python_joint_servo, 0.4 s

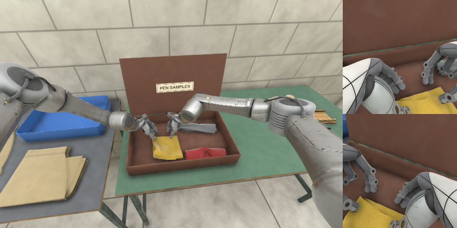R joints 62 41 -76 76 -113 45 -118, 659 -68 867, -22 34 -91, 97 0 -24, 35, tips 14 25 134, 25 76 135, 7 76 135, -11 44 71. L joints 88 33 -132 77 -43 -3 -142, 660 19 870, -20 -53 -82, -97 0 24, 35, tips 14 -25 134, 26 -76 135, 7 -76 135, -11 -43 71. Torso joints 806. Base. Camera 136 -11 1511, 72 -9 -69, -12 -99 0
right.servo_j([1.086, 0.717, -1.324, 1.332, -1.980, 0.785, -2.057])
right.gripper.move(0.035)
right.move_thumb(0.014, 0.025, 0.134)
right.move_index(0.025, 0.076, 0.135)
right.move_middle(0.007, 0.076, 0.135)
right.move_ring(-0.011, 0.044, 0.071)
left.servo_j([1.537, 0.578, -2.305, 1.350, -0.746, -0.047, -2.474])
left.gripper.move(0.035)
left.move_thumb(0.014, -0.025, 0.134)
left.move_index(0.026, -0.076, 0.135)
left.move_middle(0.007, -0.076, 0.135)
left.move_ring(-0.011, -0.043, 0.071)
torso.move(0.806)
base.move(0.000, 0.000, 0.000)

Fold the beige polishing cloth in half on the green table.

right.servo_j([1.118, 0.734, -1.308, 1.324, -1.985, 0.773, -2.074])
right.move_ring(-0.011, 0.043, 0.071)
left.servo_j([1.544, 0.619, -2.263, 1.343, -0.776, -0.057, -2.486])
